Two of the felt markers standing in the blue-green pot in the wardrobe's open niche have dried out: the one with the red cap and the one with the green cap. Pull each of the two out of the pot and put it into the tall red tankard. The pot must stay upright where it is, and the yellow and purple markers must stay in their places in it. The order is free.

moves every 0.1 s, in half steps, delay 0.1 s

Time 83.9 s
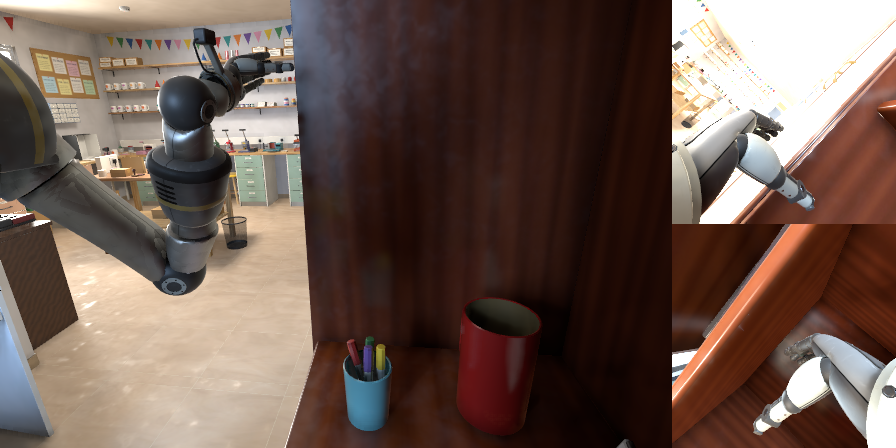C517 R480462314558483579576478439080t513490603i518589604m503590605r489590602l476588586e432555285 L474479416586483548551526418081t513510603i518411604m503411605r489410602l476412586e425566396

hold
Lm500501500
Li498500500m500516499r500509501l500502501
Li496500500m500537488r500536496l502520506
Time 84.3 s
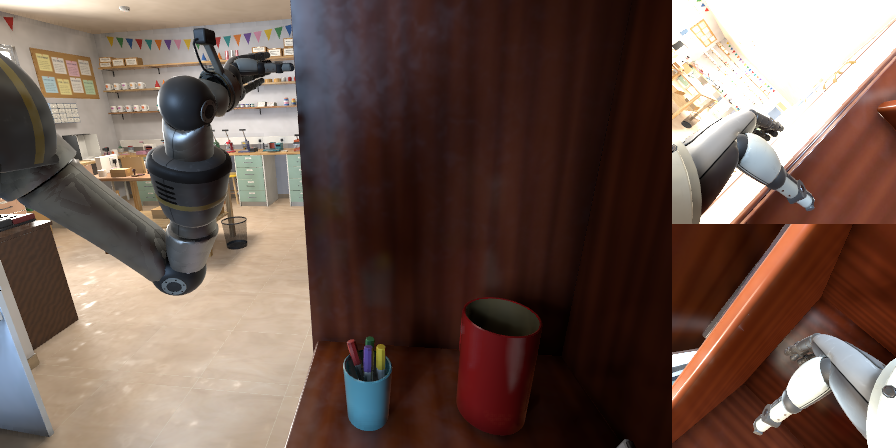C517 R480462314558483579576478439080t513490603i518589604m503590605r489590602l476588586e432555285 L474479416586483548551526418081t513510603i518411604m503411605r489410602l476412586e425566396

Li496500500m501548468r502554473l505545497
Li497500500m502537463r502546457l506552474
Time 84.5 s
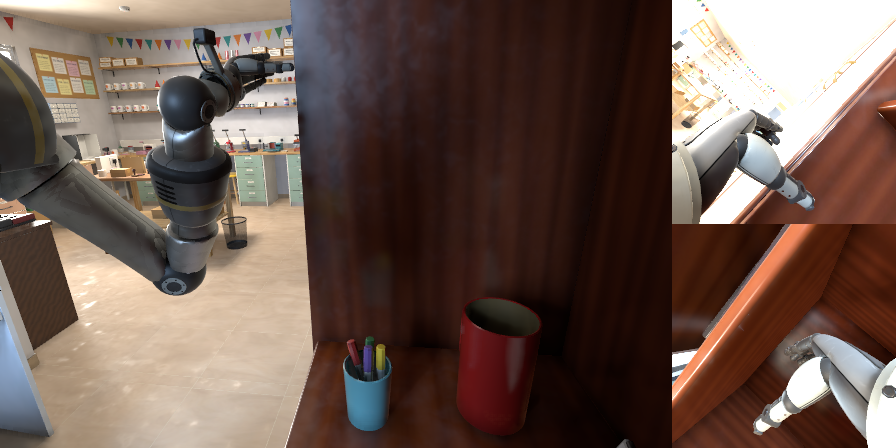C517 R480462314558483579576478439080t513490603i518589604m503590605r489590602l476588586e432555285 L474479416586483548551526418074t513510603i515411604m503437600r489432602l477423590e425566396

Lm502517472r502523461l504535460
Lr501504479
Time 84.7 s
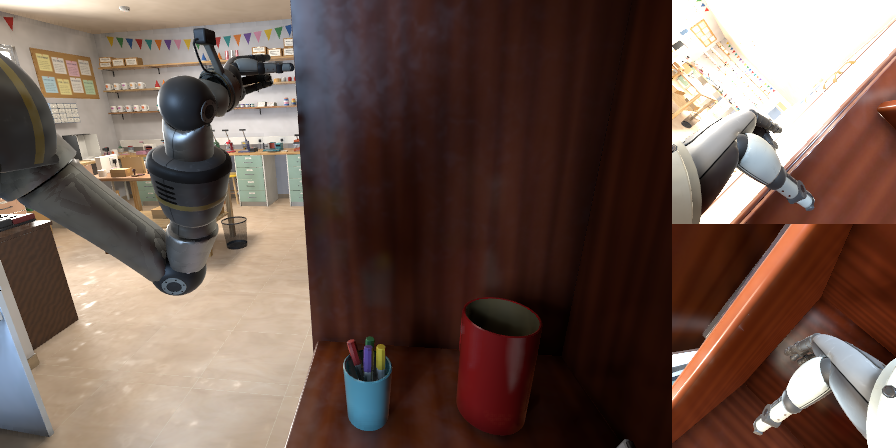C517 R480462314558483579576478439080t513490603i518589604m503590605r489590602l476588586e432555285 L474479416586483548551526418062t513510603i513411604m505462573r491466571l481464575e425566396

Lm500502494
Lm500500496r500499495l500499495
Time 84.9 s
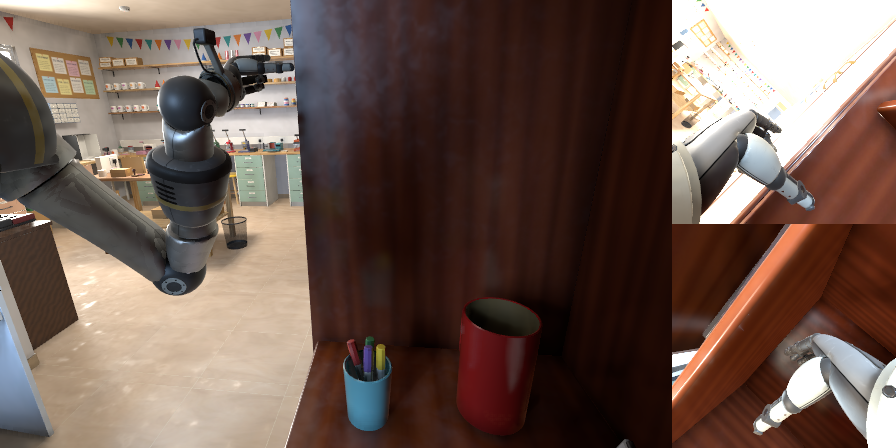C517 R480462314558483579576478439080t513490603i518589604m503590605r489590602l476588586e432555285 L474479416586483548551526418061t513511603i513411604m505463566r492467559l482468553e425566396

L502512487502498506500t500497501i500503501
L504528468506496513500t500493501i500507501
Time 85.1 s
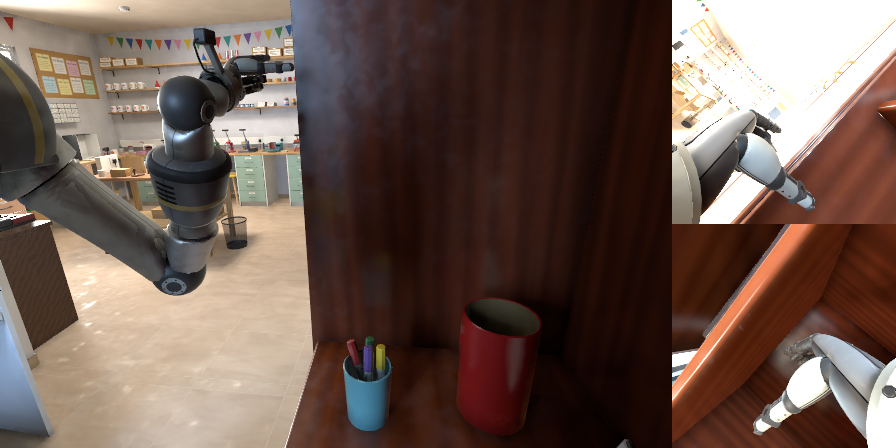C517 R480462314558483579576478439080t513490603i518589604m503590605r489590602l476588586e432555285 L474479416586483548551526418061t513511603i513411604m505464564r492466557l482467551e425566396

L506546447510494520500t500490501i500510501
L510562433512494526500t500489500i500510500e466526477
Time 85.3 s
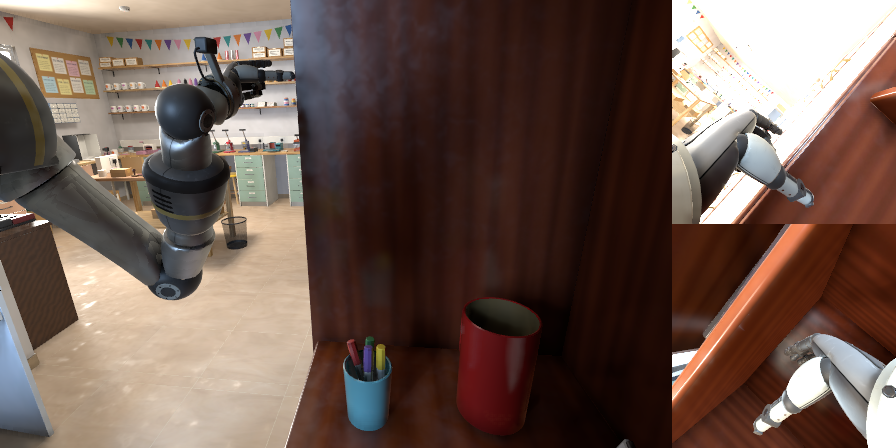C517 R480462314558483579576478439080t513490603i518589604m503590605r489590602l476588586e432555285 L475483411586487549551532420054t513506604i513416605m505463563r492466555l482467550e424568395

L513572427512496532500t500489500i500510500e462526478
L513578430512498535500t500489500i500510500e461526473
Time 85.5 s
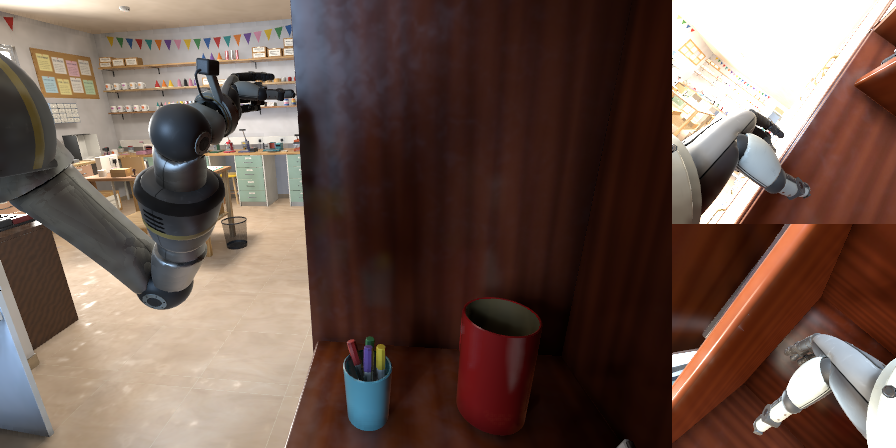C517 R480462314558483579576478439080t513490603i518589604m503590605r489590602l476588586e432555285 L476491404586494551548541423044t513499604i513423605m505463563r492466555l482467550e420571392

L516578436509502535500t500489500i500511500e459524475
L518578444506506534500t500489500i500511500e463520479
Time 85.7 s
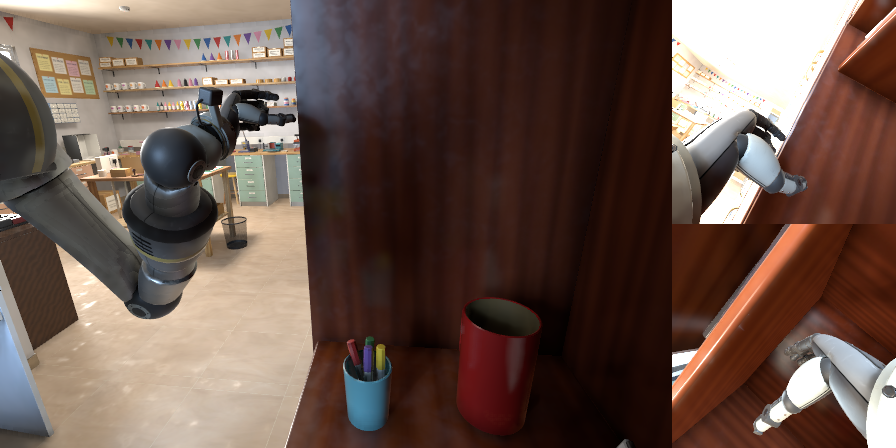C517 R480462314558483579576478439080t513490603i518589604m503590605r489590602l476588586e432555285 L478500396586503551543550425034t513493605i513429605m505463563r492466555l482467550e416574389

L519574454503512537500t500497500i500501500e464516486
L518570466499516535500t500489499i500512499m500500498r500500499l500500499e465512491
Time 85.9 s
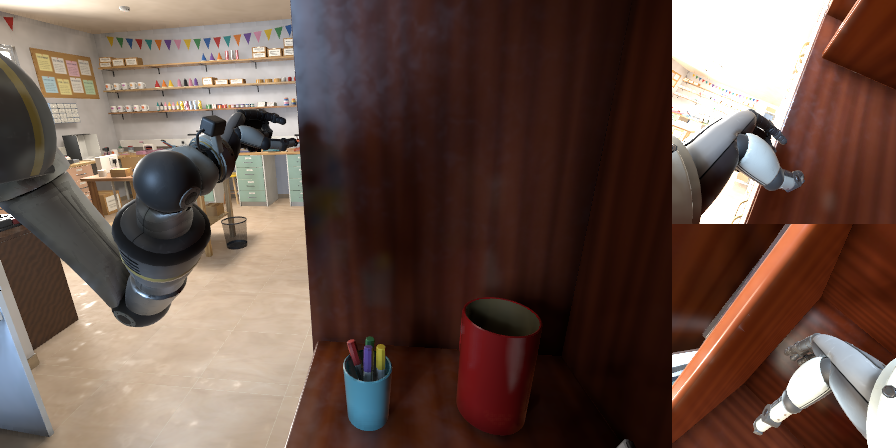C517 R480462314558483579576478439080t513490603i518589604m503590605r489590602l476588586e432555285 L480509390586514549533557425025t513487604i513436605m505463563r492466555l482467550e411576387

L519566476496518532500t500502500i500501500m500500499r500500501l501500500e469508498
L520562483494520532500t500499500i500504500r500500501
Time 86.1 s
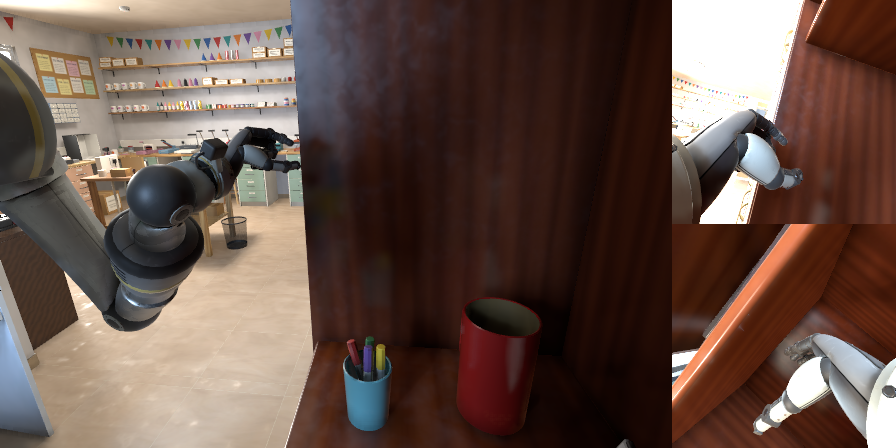C517 R480462314558483579576478439080t513490603i518589604m503590605r489590602l476588586e432554285 L482516387587525543521560423020t513483604i513439605m505463562r492466555l482467550e407577386

L519560489494520532500t500499500m500500501r500500501l500500501
L519558491494520532500t501485497i501514497m500500499r500500499l500500499
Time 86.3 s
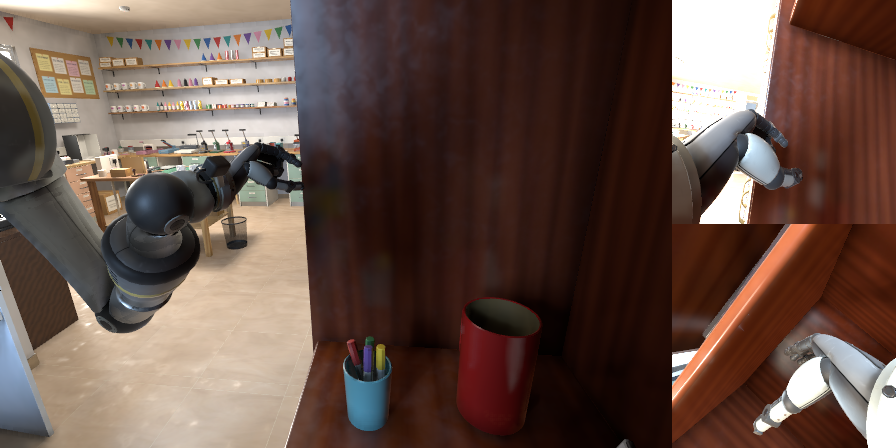C517 R480462314558483579576478439080t513490603i518589604m503590605r489590602l476588586e432555285 L483522385586534538511560421021t513485604i513439605m505463562r492466556l482467550e404578386

L519558491492522531500t502471491i503527490m500500497r500500497l500500498e483500515
L520556490492522531500t499500500i499498500m500500501r500500499l501500500e488498516
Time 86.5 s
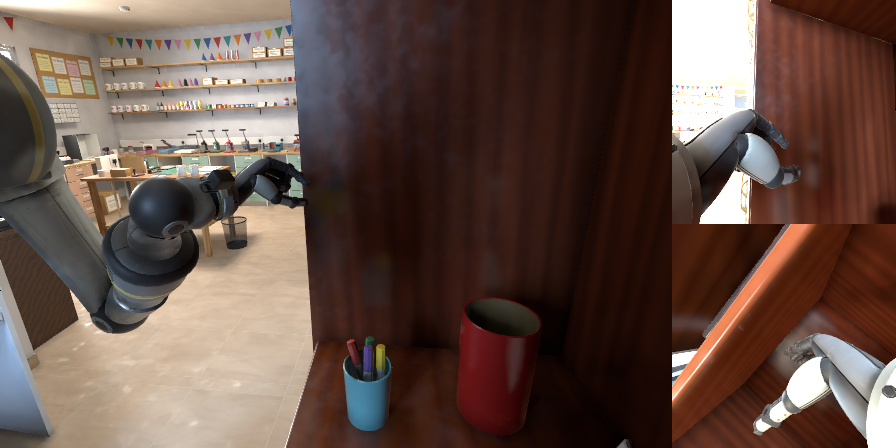C517 R480462314558483579576478439080t513490603i518589604m503590605r489590602l476588586e432555285 L486530383583548528494558419010t513477603i513446604m505463561r492466555l482467550e402579386

L520558490494520532500m500500501r500500501l500500501e491498514
L520558490494520532500t499515504i498484505e495498512
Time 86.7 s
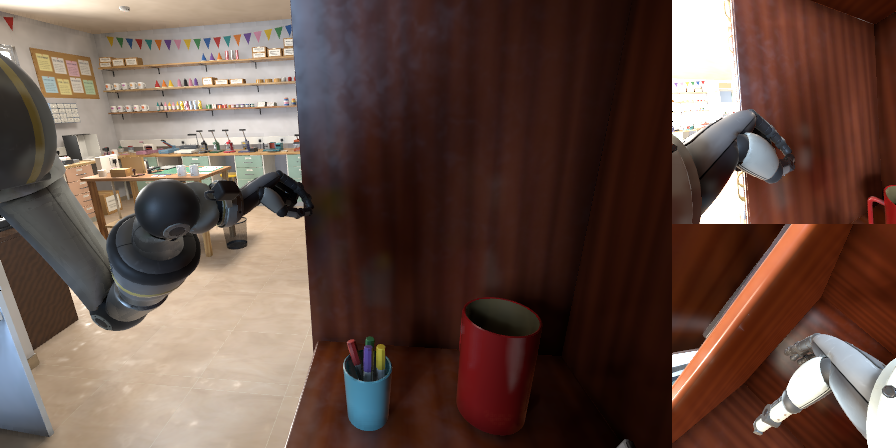C517 R480462314558483579576478439080t513490603i518589604m503590605r489590602l476588586e432554285 L488537382579558520481554418000t513470602i514452602m505463561r492466554l482467549e400578388

L520558490492520531500m500500501e498498513
L520558490492520531500
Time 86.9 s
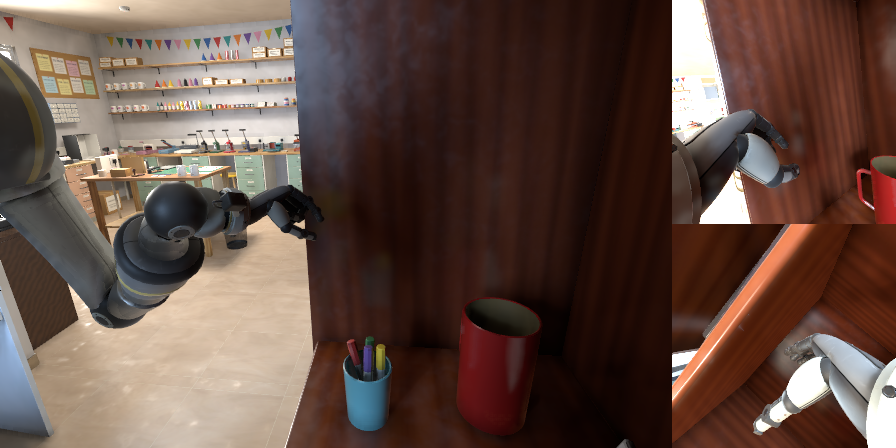C517 R480462314558483579576478439080t513490603i518589604m503590605r489590602l476588586e431555285 L490544381572568513468549419015t512480604i513441605m505463562r492466556l482467550e400578390

L522560489495520531500
L522560489495520531500
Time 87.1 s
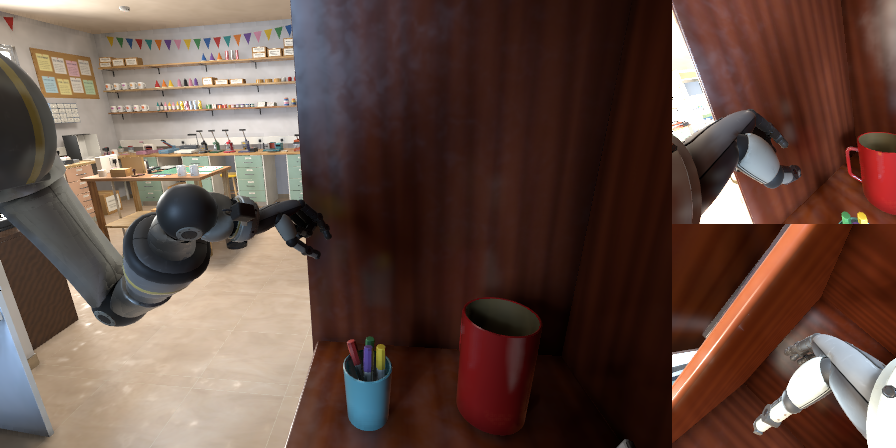C517 R480462314558483579576478439080t513490603i518589604m503590605r489590602l476588586e432555285 L492551379565576506457543421017t512481604i513440606m505463562r492466556l482467550e400578391

L522558489494520532500
L523558490494520532500e516492515
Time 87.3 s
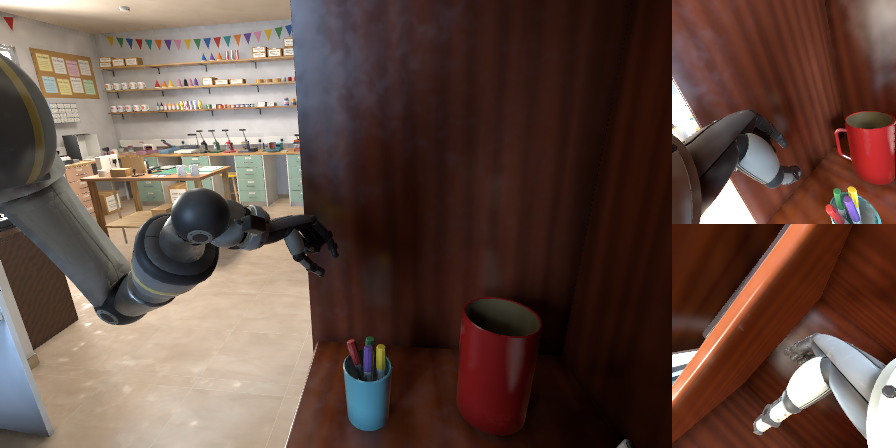C517 R480462314558483579576478439080t513490603i518589604m503590605r489590602l476588586e432555285 L494558378555583499446535424018t512482604i513440606m505463563r492466556l482467550e400577391

L523558490494520529500e517490517
L520558490494520529500
